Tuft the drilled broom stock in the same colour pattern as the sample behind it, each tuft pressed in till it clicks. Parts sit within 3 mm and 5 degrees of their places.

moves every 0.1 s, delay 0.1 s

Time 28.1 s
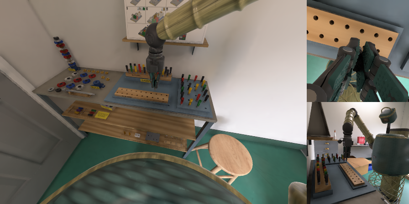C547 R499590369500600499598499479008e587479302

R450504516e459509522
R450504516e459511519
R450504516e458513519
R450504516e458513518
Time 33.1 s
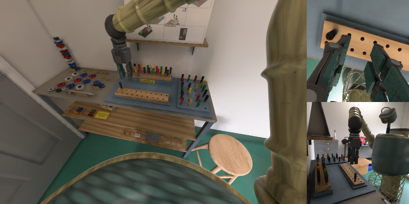C547 R462585381499600501598501480033e552487316

R551505489e541492488
R550505489e540493487
R550505489e540494486
R550505489e539496486
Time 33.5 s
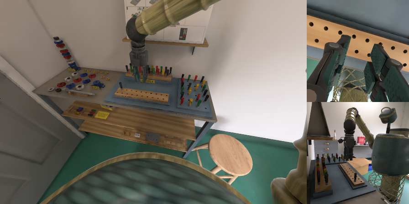C547 R484587377499600500598501480033e571482310

R550505490e539497484
R551505489e539498483
R550505489e538499483
R549505490e537500482
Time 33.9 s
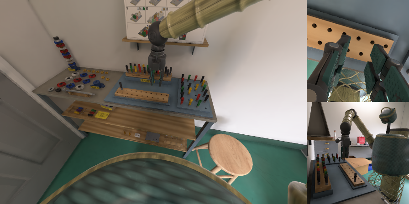C547 R506589372499600500598501480033e589481303

R550506489e537501481
R550506489e537503480
R548506489e535504480
R543507491e530505482
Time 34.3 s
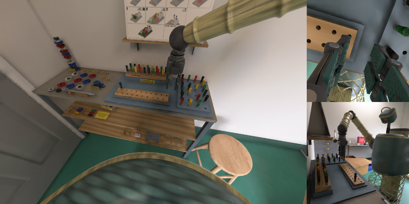C547 R528592367499600500598501480033e606482294

R534507493e523505486
R522506495e515504491
R514505497e508502496
R507505499e503501499
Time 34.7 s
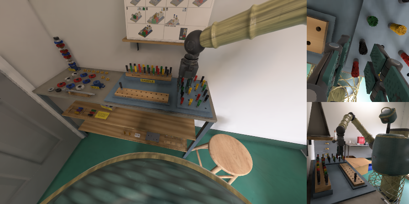C547 R542595365499600500598501480033e617484288

R503504499e500501501
Re500501501
R500500500
hold
hold
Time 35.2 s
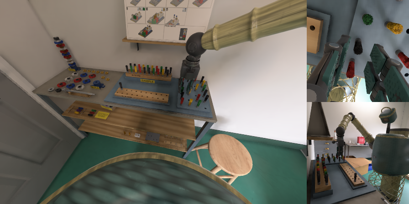C547 R543596364500600500598500480033e619484287

hold
R499500500
hold
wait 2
R499509500500500500491
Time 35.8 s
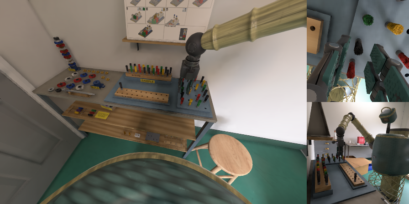C547 R543596364500600500598500480033e618484287

R500519501
R500524501e498507511
R500521500e498507510
R500514500e499505507
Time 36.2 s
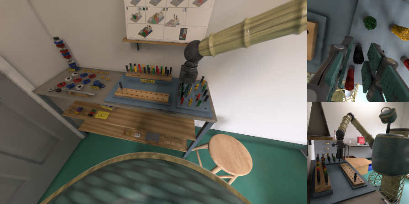C547 R543604364500600500598500480024e617486291

R500507500e499502504
Re499501501
hold
R499500500500500500476
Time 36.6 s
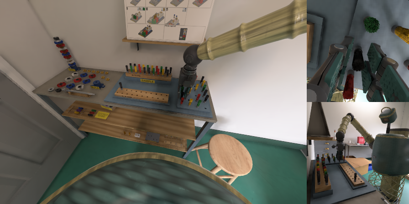C547 R543607365500600500598500480024e617487293

hold
hold
hold
hold
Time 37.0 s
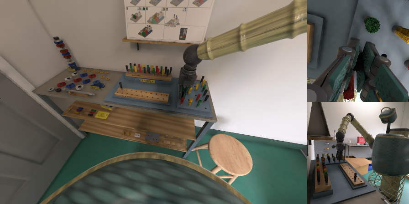C547 R543607365500600500598500480009e617487293

hold
R500490500
R497480500
R485473501e493492496
R470473503e483491503
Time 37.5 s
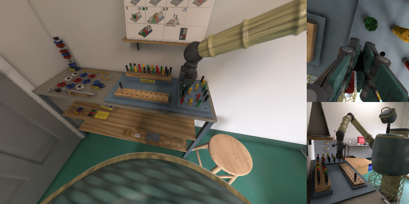C547 R542603365500600500598500480008e617486291

R457481506e470491512
R448489506e462493519
R445495507e460495522
R445497507e459497522
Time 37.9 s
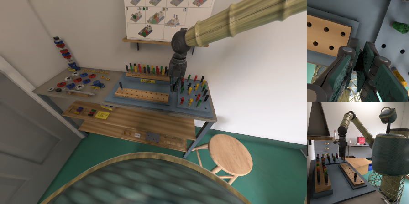C547 R525594367500600500598500480008e605482295

R445498507e459499521
R444498506e459501519
R445497507e458502518
R445497507e458503516
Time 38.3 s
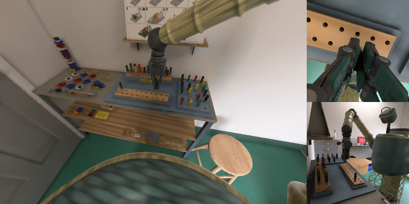C547 R501593370500600500598500480008e586481304

R445497507e458504516
R445498506e457506515
R445497506e457507513
R446497507e457509512
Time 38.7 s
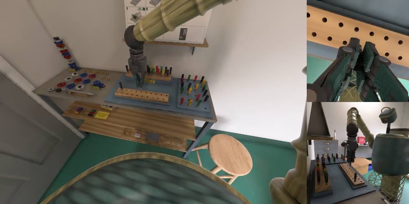C547 R477592372500600499598500480008e567483311

R446498507e456510511
R446500507e456512510
R451504506e460513510
R459507505e466513509
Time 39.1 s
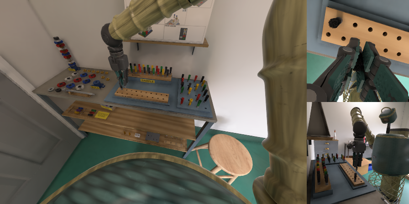C547 R453591375500600499598500480008e547487316

R473509503e477511506
R486510502
R495508501
R499505501
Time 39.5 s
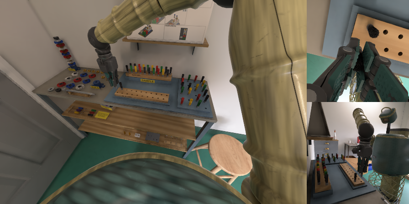C547 R440595377500600500598500480008e536492319

R500503500
hold
hold
hold
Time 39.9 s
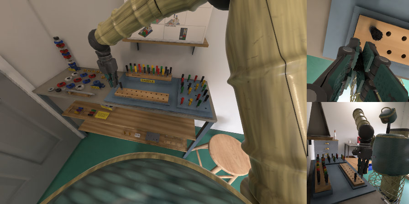C547 R439596377500600500598500480008e535493319

hold
hold
hold
R501500500
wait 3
R500507499
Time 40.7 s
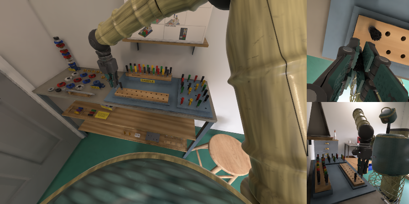C547 R440596377500600500598500480008e535493319

R500515499
R500515500
R499511500
R500508500
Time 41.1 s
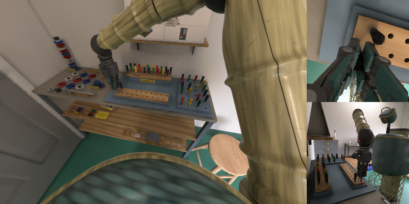C547 R440601377500600500598500480008e534494320

R500509500e500504504
R500511500e499506505
R500513500e498505504
R500513500e497505503
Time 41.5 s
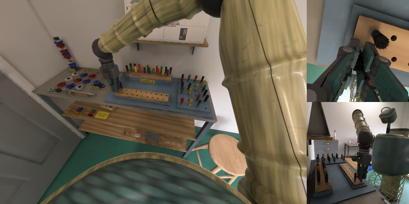C547 R439605377500600500598500480008e534496322

R500514500e498505503
hold
hold
R500507500
R500501500500500500512
